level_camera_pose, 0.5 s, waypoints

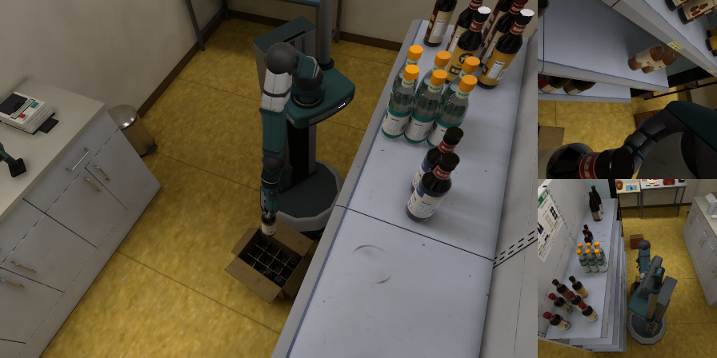R -128 1205 610, -36 92 13, 15 20 -97, 21, tips 14 29 124, 20 70 126, 4 61 123. Base. Camera 2104, -8 85 53, 100 10 0
R468801403464592513515520403021t500500500i500500500m500500500 B500500500

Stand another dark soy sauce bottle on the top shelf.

R468771403464592514515520403006t501525490i500473490m500497498
